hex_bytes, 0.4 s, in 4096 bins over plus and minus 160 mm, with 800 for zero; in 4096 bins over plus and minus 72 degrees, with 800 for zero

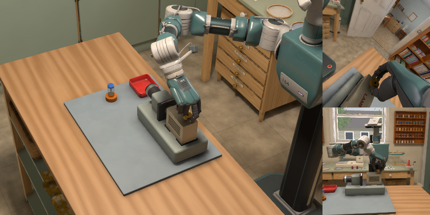R 115 1127 1276, 0 100 0, 63 0 -78, 20, tips 15 28 124, 23 63 125, 6 63 125, -10 43 56, -22 42 51. Base. Camera 1304, 2 65 76, 100 -3 0

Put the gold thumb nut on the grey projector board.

7DB7FD7007FD802838F23800800800800800800800800800800800800800800800800800800
